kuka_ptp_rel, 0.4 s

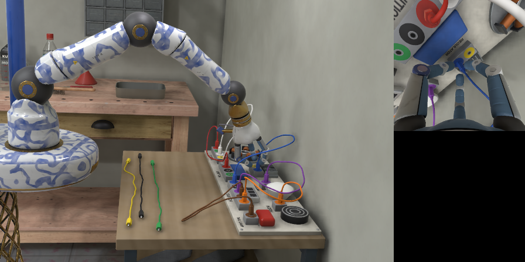R joints -11 53 5 75 15 30 -33, 696 209 64, 33 28 -90, 74 51 43, 24, tips 0 -19 144, 17 10 146, -17 11 145. Torso joints 529. Base. Camera 665 -1264 562, -10 96 -27, 99 13 6

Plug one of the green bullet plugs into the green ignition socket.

PTP_REL {A1 0.92, A2 -10.99, A3 -1.18, A4 8.42, A5 2.04, A6 3.10, A7 -1.99}
GRIP(41.4)
SET_thumb({thumb_x 0.0, thumb_y -2.5, thumb_z 1.2})
SET_index({index_x 1.4, index_y 1.0, index_z 0.5})
SET_middle({middle_x -1.6, middle_y 1.0, middle_z 0.2})
